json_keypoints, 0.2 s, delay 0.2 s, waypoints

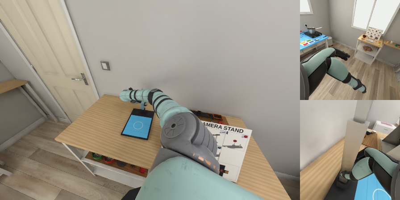R 426 -632 114, 18 -50 -84, -96 -28 -4, 20, tips 15 22 105, 16 54 105, 3 54 105. L 434 301 552, 64 -40 -65, -43 -89 13, 81, tips 13 10 103, 18 -89 104, 3 -89 105. Base. Head -60 37. Camera 46 -77 675, 39 -69 -61, -87 -50 2
{"right": {"points": [404.7, -571.7, 215.7, 445.6, -626.6, 115.1, 407.4, -637.8, 113.6], "thumb": [15.2, 21.5, 104.8], "index": [16.0, 53.5, 105.4], "middle": [2.7, 54.3, 105.3]}, "left": {"points": [356.7, 348.9, 630.4, 412.1, 255.9, 558.3, 455.4, 345.8, 545.7], "thumb": [12.7, 10.3, 103.3], "index": [17.8, -89.0, 104.3], "middle": [3.4, -89.5, 105.3]}, "base": [0.0, 0.0, 0.000], "head": [-1.049, 0.646]}

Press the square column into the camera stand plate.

{"right": {"points": [404.4, -572.4, 218.7, 448.2, -625.2, 117.7, 404.6, -638.0, 115.7], "thumb": [14.7, 18.6, 105.0], "index": [12.6, 56.9, 105.6], "middle": [1.5, 56.9, 105.4]}, "left": {"points": [357.2, 349.7, 629.8, 412.5, 256.4, 557.8, 455.7, 346.3, 544.9]}, "base": [0.8, 0.1, 0.000]}
